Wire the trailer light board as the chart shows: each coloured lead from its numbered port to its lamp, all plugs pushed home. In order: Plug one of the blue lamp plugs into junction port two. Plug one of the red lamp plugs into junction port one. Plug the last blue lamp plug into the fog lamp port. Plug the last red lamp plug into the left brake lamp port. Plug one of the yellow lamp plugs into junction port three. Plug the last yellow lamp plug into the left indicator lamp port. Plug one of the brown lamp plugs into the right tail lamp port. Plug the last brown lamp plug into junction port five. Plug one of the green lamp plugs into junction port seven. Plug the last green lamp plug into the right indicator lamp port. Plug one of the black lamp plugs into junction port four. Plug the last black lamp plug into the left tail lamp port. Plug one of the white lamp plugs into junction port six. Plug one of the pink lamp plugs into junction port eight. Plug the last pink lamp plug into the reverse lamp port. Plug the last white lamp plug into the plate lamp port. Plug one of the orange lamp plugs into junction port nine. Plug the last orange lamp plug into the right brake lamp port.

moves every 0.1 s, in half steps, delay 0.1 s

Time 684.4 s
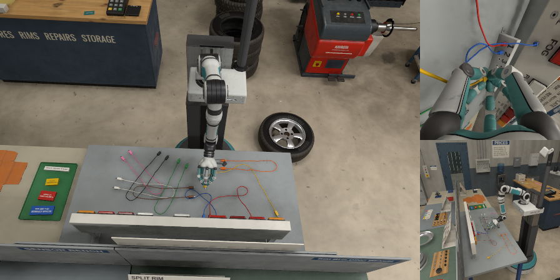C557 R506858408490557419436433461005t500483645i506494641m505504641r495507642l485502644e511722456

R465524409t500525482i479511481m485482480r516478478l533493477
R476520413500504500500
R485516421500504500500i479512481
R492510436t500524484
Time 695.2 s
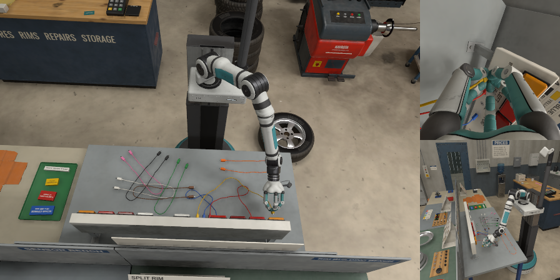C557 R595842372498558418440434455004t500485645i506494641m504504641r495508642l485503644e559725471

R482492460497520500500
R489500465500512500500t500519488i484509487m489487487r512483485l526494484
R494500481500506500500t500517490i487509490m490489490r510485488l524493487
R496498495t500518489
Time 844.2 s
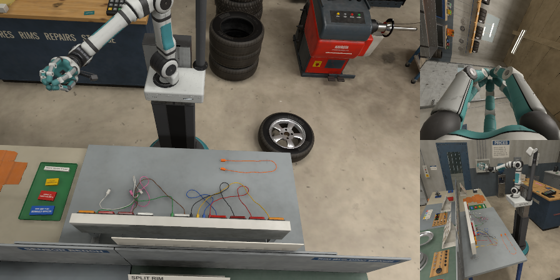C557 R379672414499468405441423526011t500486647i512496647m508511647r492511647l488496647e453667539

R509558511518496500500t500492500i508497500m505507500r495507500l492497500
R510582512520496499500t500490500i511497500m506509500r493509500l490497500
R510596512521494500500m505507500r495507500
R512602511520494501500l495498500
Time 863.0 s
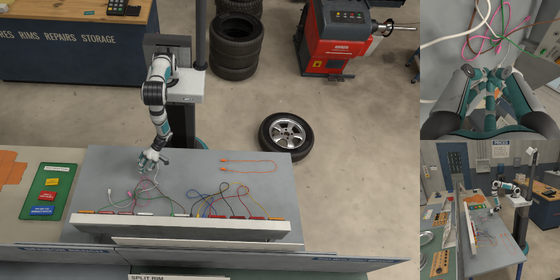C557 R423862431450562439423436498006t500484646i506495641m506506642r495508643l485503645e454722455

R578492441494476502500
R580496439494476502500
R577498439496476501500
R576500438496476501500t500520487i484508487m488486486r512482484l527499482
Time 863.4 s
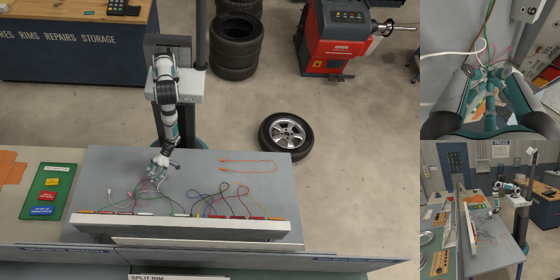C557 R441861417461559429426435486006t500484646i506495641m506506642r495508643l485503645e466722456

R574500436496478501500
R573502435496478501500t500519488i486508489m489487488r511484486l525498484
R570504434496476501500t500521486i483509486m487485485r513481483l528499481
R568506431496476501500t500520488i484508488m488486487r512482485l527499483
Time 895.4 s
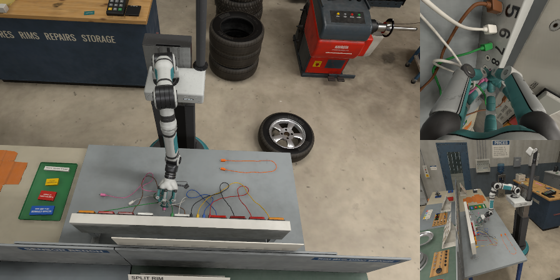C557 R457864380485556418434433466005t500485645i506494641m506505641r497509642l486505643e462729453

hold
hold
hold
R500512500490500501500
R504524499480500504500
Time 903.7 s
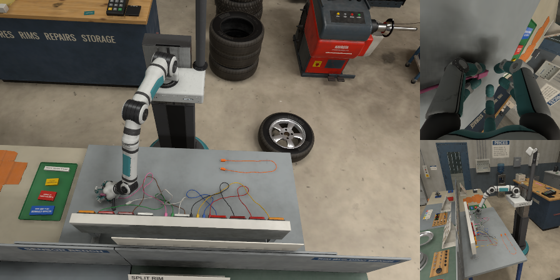C557 R364877402424564507454438563037t500474646i525492646m516522646r484522646l475493646e427751451

R501504502t500510500i490503500m494491500r506491500l509502500
Rt500503498i494502497m496495497r504495497l505500497
Rt500511492i484505489m490487489r510487489l518502489
Rt500512491i484505488m490487488r509487488l520501487
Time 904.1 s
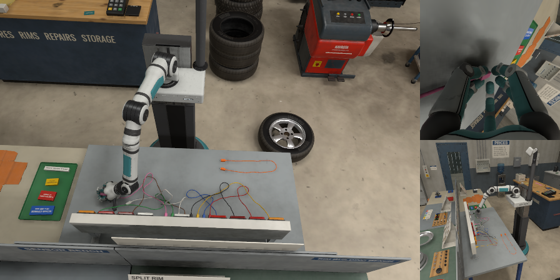C557 R365878402424564507454438563019t500480646i515495645m510513645r490514645l480497646e427752451

R501492502t500508495i492503495m495493495r504494495l514498493
R501484502t500508496i496503498m497496498r503496498l513498494
R497468503t500511495i493504496m495494496r505494496l517498492
R495456504t500514493i489505493m493490493r507491494l520499489
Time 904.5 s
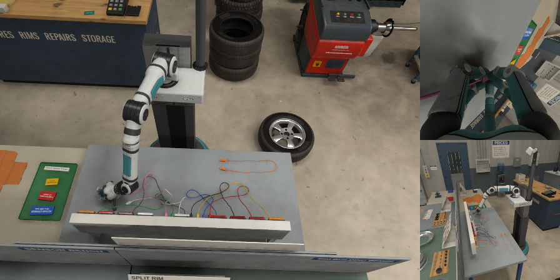C557 R365875402424564507454438563008t500483644i508496640m506508640r494508640l483501643e427748451

R494452502t500515492i488506492m492489492r508490492l522499488
R494460502t500515491i488506491m492489491r509489491l523499487
R497476503500502500500i487506491
Rl522498487
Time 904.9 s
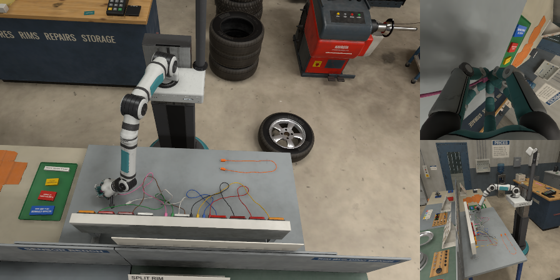C557 R363866402424564507454438563007t500484644i507495641m505507640r494508640l484502643e426741452

hold
hold
R501492523500498500500t500516491i487508490r508488491l523497487
R504486547500494500500
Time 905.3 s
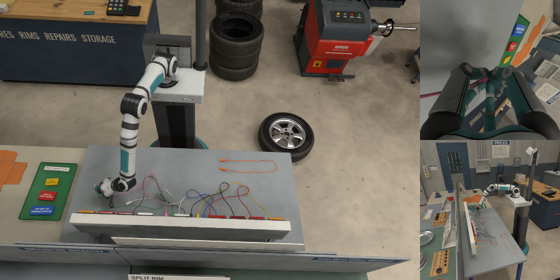C557 R364866402424564508454438563007t500484644i507495641m505506640r494508640l484502643e426740452

R509476566500490500500
R520466578500486500500
R532458580500480500500
R541454578500476500500t500517489i486507489m491488489r509487489l525496485
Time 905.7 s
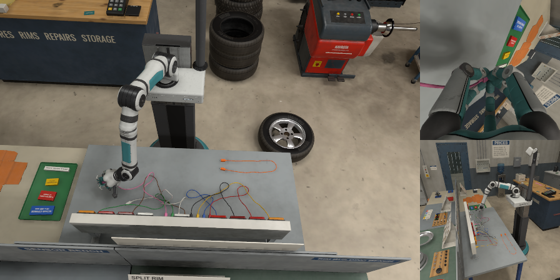C557 R367860417423564500448438559006t500484645i507495641m505506640r494508641l484502643e426724457

R550456568498472501500t500519487i483508486m489486487r511484486l528497482
R557458557500468503500t500521485i480509483m487483484r513482483l531497479
R562460544501468502500t500522485i479510482m486483483r514481482l532497478
R563464533501466502500t500523485
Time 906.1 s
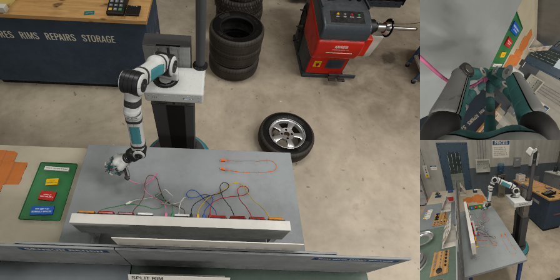C557 R379851430425564482436438546005t500484645i507494641m505505640r495508641l485503643e432710463

R564470522500466500500t500523484l532496477
R564474513500466500500
R564476503498466501500
R563478496498466501500
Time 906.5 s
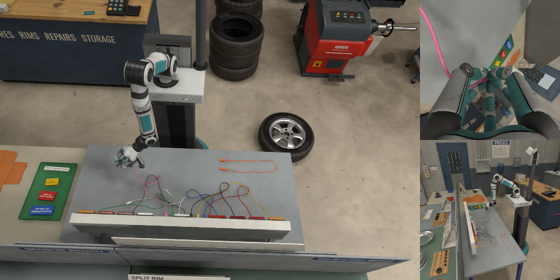C557 R393844433432563463427437527005t500484645i507494641m505504639r495508641l485503643e438703466

R562480489500464500500i479512481l532495477
R564482482500464500500
R564484474498464501500
R562486465498466501500t500521486i482512485m489486486r512483484l530494480
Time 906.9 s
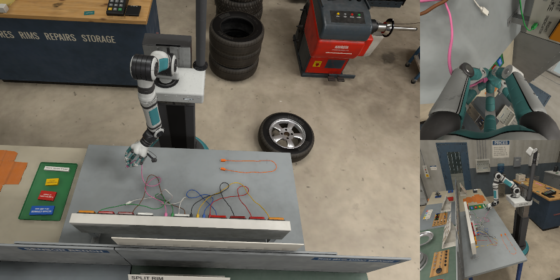C557 R408840429444563446423437507005t500484645i507494641m505504639r495508641l485503643e445699469

R560488456500466500500t500522485i481512483m488485485r513482483l531494479
R559490446499466498500t500521486i481510484m488486486r512483484l530493480
R556494436499466498500t500522485i480510483m488485485r513482483l531493479
R552498429500468500500t500523484i479511481m487484483r514480481l533494477
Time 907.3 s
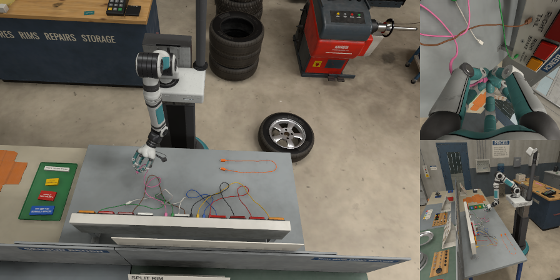C557 R423838418459562433424437487005t500484645i507494641m505504639r495508641l485503643e448698469

R546500421500470500500l533493477
R542502414499472498500
R534506410499476498500
R527508408499480498500
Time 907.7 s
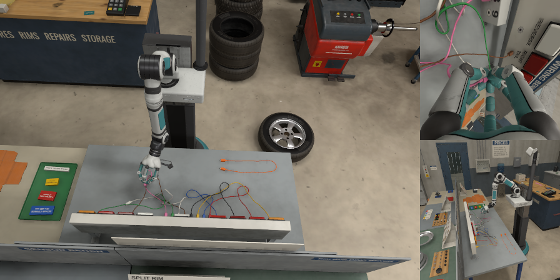C557 R434839399475562426429436471004t500484645i507494641m505504639r495508641l485503643e449701467

R520508404499484498500
R513508405500486500500
R508506411500488500500
R504504422499492498500
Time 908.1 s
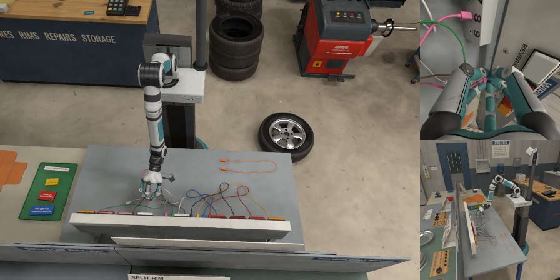C557 R438841377484562423433436463004t500484645i507494641m505504639r495508641l485503643e449708462

R500502439499496498500
R498500454500496500500
R498498476t500522486i482511485m488487487r512483485l531491480
R498498494t500517489i488509490m492492492r508488490l524489486
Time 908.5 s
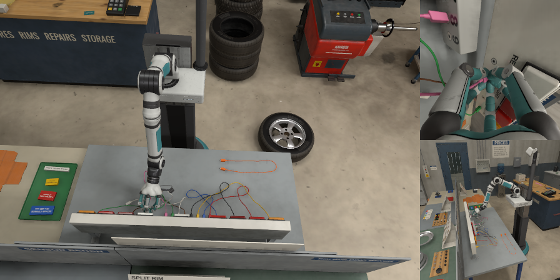C557 R439842364487562422434436461004t500484645i507494641m505504639r495508641l485503643e448712459

Ri487508490l524490486
hold
hold
hold
R503508500494502500500
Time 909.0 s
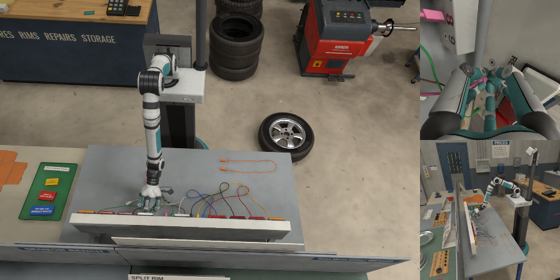C557 R439842364487561422434436461005t500484645i507494641m505504640r495508641l485502644e448712459

R506516498490502501500
R505518493
R504512489
R504508489
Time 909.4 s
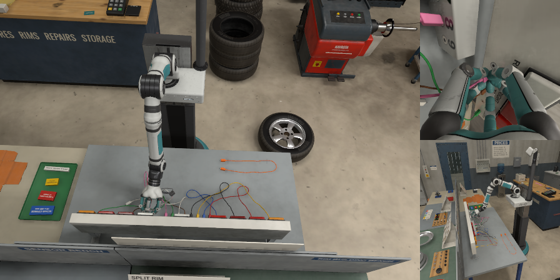C557 R440845363486558420434434464005t500484645i507494641m505504640r495508641l485502644e449717457

R502504490
R499502493
R499502496
R498500494t500518488l525489486
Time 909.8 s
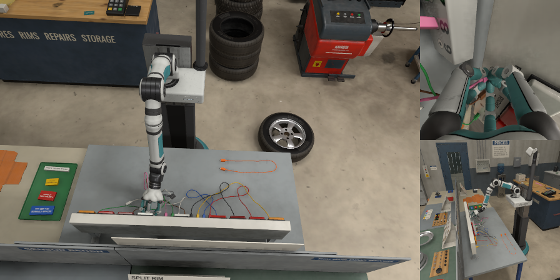C557 R441847360486558420434434464005t500484645i507494641m505504640r495508641l485502644e450719456

R498498494
Rt500518489i487509490l525488486
Rt500521486i484509487m490488489r510485487l528490483
Rt500523484i481510484m488486486r512483484l531491480
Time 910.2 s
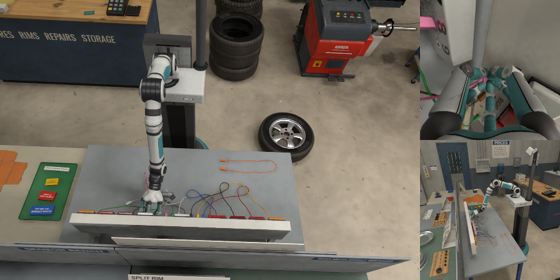C557 R441847359486558420434434464005t500484645i507494641m505504640r495508641l485502644e450719456

Rt500525482i478512480m486484482r514481481l534491476
R499498498m487484483
R499498498497500500500i479512481l534490476
R499498496494500500500i479512482
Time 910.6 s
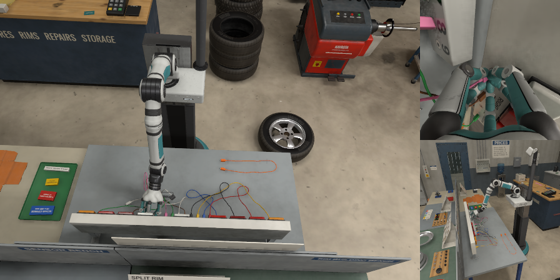C557 R441847359486558420434434464004t500484645i507494641m505504639r495507641l485502644e450720455

R499498493493500501500t500524483
R499498490491500502500
R498500486491500502500
R498500483491500502500
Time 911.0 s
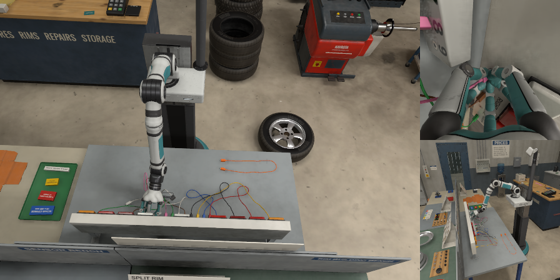C557 R441847359485554417434432467004t500484645i507493641m504503639r495507641l485502644e450722454

R499498480493500501500t500523485l531501477
R498496476
hold
R498498486
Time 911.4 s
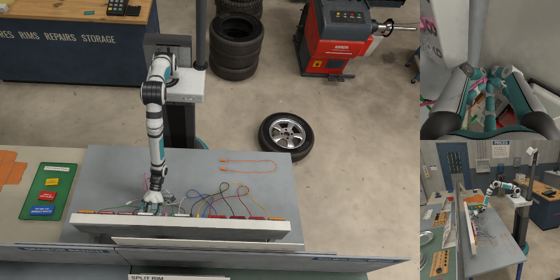C557 R441847357485552416435431469004t500484645i506493640m504503639r495508641l485503643e450723454

R498498491500500500500
R497496500502500499500
R498496504504500499500
R498496507507500499500
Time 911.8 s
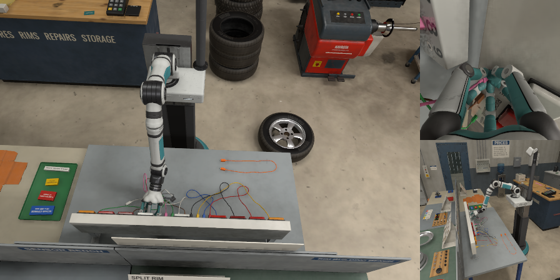C557 R441847357485553417434432468004t500484645i507494641m505503639r495508641l485503643e450722454

R498496507i479511481
hold
hold
R498496507503500500500
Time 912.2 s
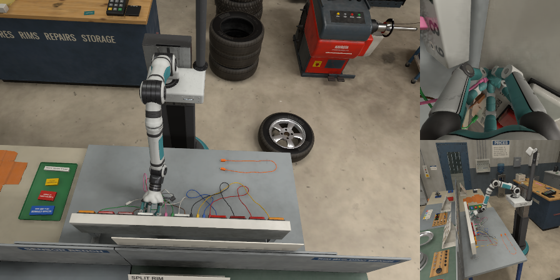C557 R441847358485555418434432467004t500484645i506493641m505503639r496509641l486504643e450721455

R497496508504500499500
Rt500523484i478512481m486485483r513479481l530498478
hold
R498498507
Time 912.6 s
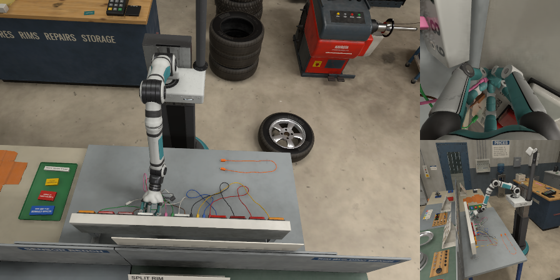C557 R441847358486556418434433466004t500484645i506493641m505503639r497509641l487504643e450720455

hold
Rt500518488i483509486m489488488r510483486l522501485
R498498504t500507497i494503496m496496497r503494496l508499496
R498496501t500499500i501500500m500501500r499500500l500499500
R498494501l500499500
R498492501t500500499i501500500m500500499r500500499l500500499
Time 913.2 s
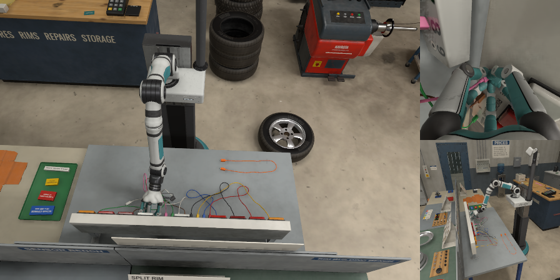C557 R441847358486556419434433466008t500482646i508492641m506504640r495510642l484504644e450720455

R498490504t500501499m500501499r500500499l501500499
R498488507
R498486513t500498499i503500500m502504500r499502500l498499499
R499486520t500492500i512499503m509514504r493508503l492494501
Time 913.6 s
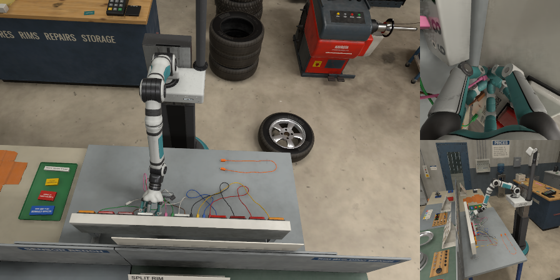C557 R441845359486556419434433465011t500480646i508491641m506505640r495512642l483504644e450718456

R499486530500502500500t500487500i518497504m511518506r489512504l487493502
R501482541500506500500t500489501i518498504m510516506r489512504l488489503
R503478558502510499500i513499503m506510503r492508502l492491502
R502476572503516500500m503506502r496505501
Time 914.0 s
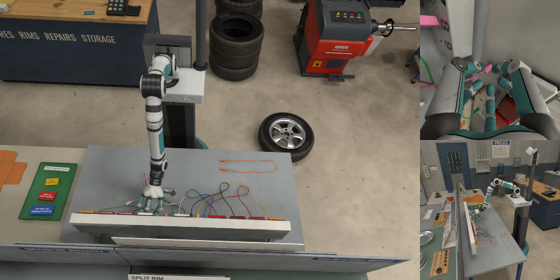C557 R441842366483556419433433467042t500468646i526490645m517522645r484523646l471495646e451712459

R487484580503524500500
R470498579503532500500i502500500r499501500l499499500
R450520564504536499500m501501500
R435536548503536497500l500499500
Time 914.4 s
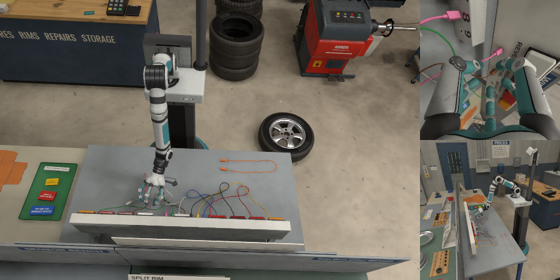C557 R437840383468558425427434480049t500467646i531490647m519526647r481526646l469491647e454707462

R428546539503536497500
R427550534504536499500
R428548533504534499500
R429548534505534496500
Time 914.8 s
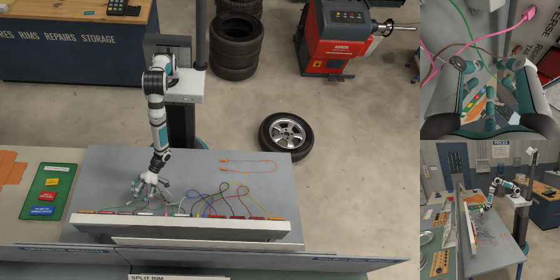C557 R421851391451561438423436498049t500467646i531490646m519527647r481526646l469490647e450715457

R435546532505532496500
R444542527503528497500
R458536518502524499500
R469528510502518499500
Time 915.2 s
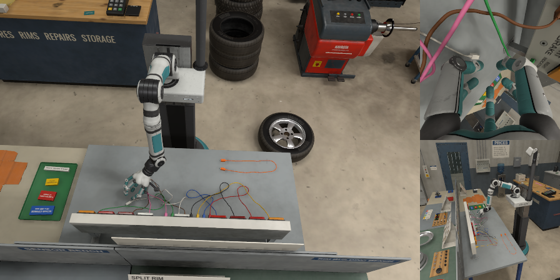C557 R407861398440564452423438514049t500467646i531490646m519527647r481526646l469490647e446723454

R483516504
hold
hold
hold
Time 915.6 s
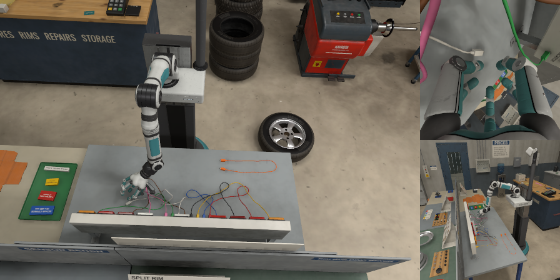C557 R404864398437564456424438518049t500467646i531490646m519527647r481526646l469490647e445725453

R497504490500502500500
R493512477
R491524468
R490532467499502498500
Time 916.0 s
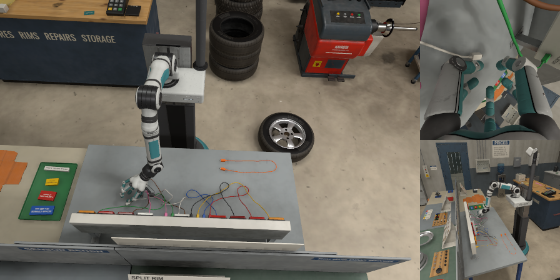C557 R403867394437564457424438519049t500467646i531490646m519527647r481526646l469490647e444730452

R493536477
R497534490t500501500i499501500m499499500r500499500l501501500
R499524498t500502499i497501499m498497499r501498499l503501499
R498514501t500509497i488504496m493490496r507490496l512504496
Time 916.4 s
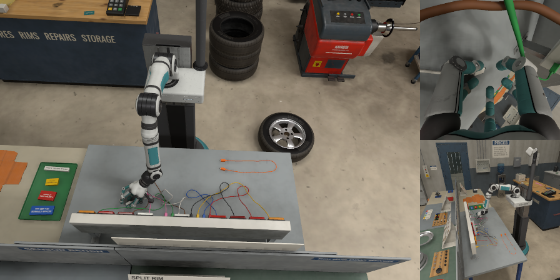C557 R402875390437565457424438520048t500468646i530490646m519526646r481526646l470490646e444738450

R500510503t500502500i498500500m499498500r501499500l502501500
R500508503t500503501i498501501m498498501r502498501l503501501
R501506502t500504502i498501502m498498502r502498502l503501502
R503506503t500509501i493503501m495494501r505494501l507502501
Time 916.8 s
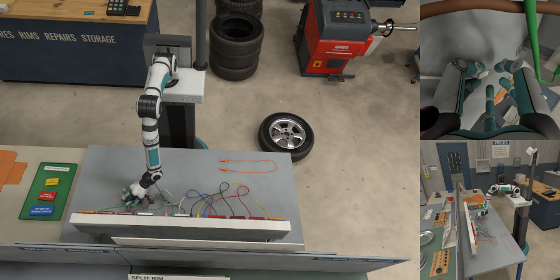C557 R402877390437564457424438520037t500474646i526492646m515521646r484522646l476493646e444740449

R501504504t500510500i490503500m494491500r506491500l510502500
Rt500506499i494502499m497495499r503495499l505500499
Rt500510493i486504491m491488490r508488491l517503490
Rt500516488i479507484m487482483r513483484l526504482
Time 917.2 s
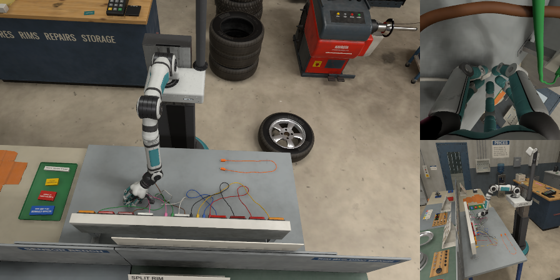C557 R403877390437565457424438520017t500481646i515495644m509512644r491513644l481498646e444740449

R500492503t500509493i490503492m493491492r506492492l517499490
R498484501t500505497i498502499m498498499r501498499l511496495
R497470500t500508496i496503497m497496498r503496497l514497493
R494456500t500511494i492504495m494493495r505493495l518498490
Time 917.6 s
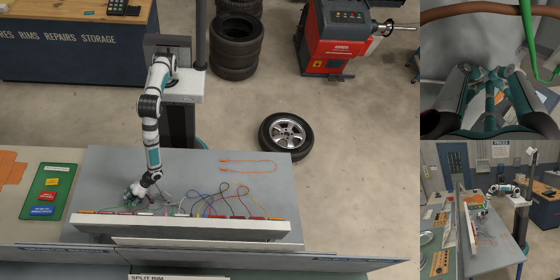C557 R403874390437565457424438520009t500483644i509495640m506507640r494508640l484501643e444737450

R493452498t500512492i490505492m493491492r507491493l520498488
R494460500t500514492i489506492m492490492r508490493l522499488
R496476501
hold
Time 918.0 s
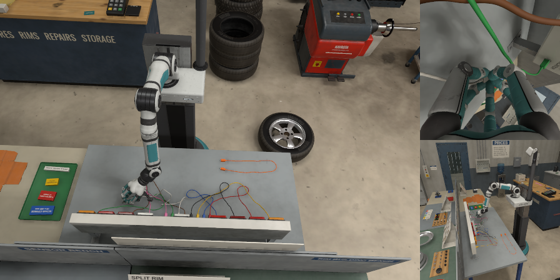C557 R402866390437565457424438520006t500483644i508495640m505506639r495508640l484502643e444730452

hold
hold
R487496509500504500500
R470494520500508500500
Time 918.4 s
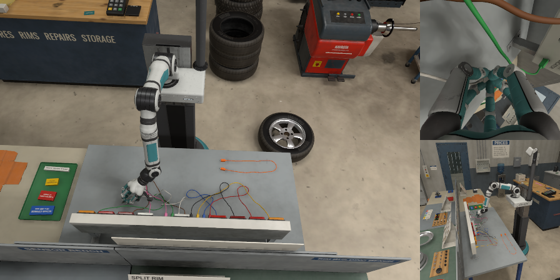C557 R401866390436565458424438520006t500484644i508494640m506506640r495508640l484502643e443730452

R452492530500512500500l521497487
R439490539500514500500
R424488547500516500500
R414488550500518500500
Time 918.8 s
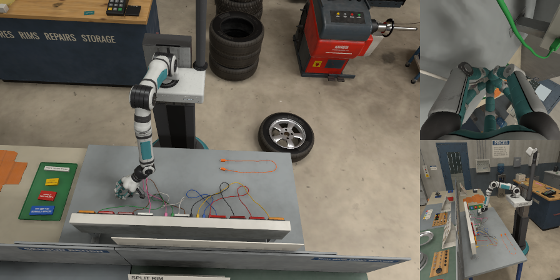C557 R388864399432565465426438528006t500483644i508494640m506506640r495508640l485502643e435727454

R408488550500516500500
R406488547500512500500
R404488545500508503500
R405486542500506503500
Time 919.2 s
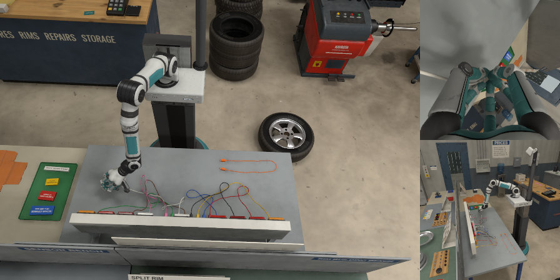C557 R367862409429564471430438535006t500483644i508494640m506506640r495508640l485502643e422725458

R403482541500500500500
R406476538500494500500
R416458538500486500500l522496487
R432440535500478497500
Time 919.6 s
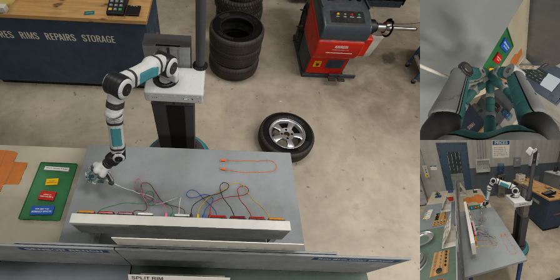C557 R346856417430564468428438532006t500483644i508494640m506506640r495508640l485502643e408720467

R458426525500470497500
R486422517502466499500
R512420511503464497500t500515491i487507491m491490491r508488490l523496486
R531420505503464497500t500518489i484508488m489488488r510486487l526497482
